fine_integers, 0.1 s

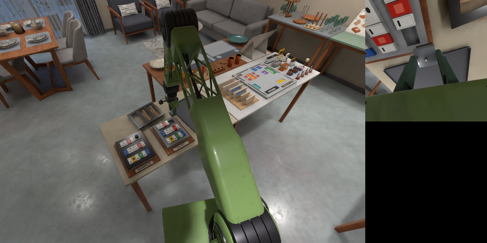R 889 94 91, 1 -1 -100, 91 41 0, 44. Head -11 49. Camera 16 181 987, 65 -12 -75, -18 -98 0
88873,9353,9135,16961,26327,-25,4354,-1835,8536

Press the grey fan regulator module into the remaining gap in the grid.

85662,10979,8896,17226,26217,-50,3685,-1848,8537
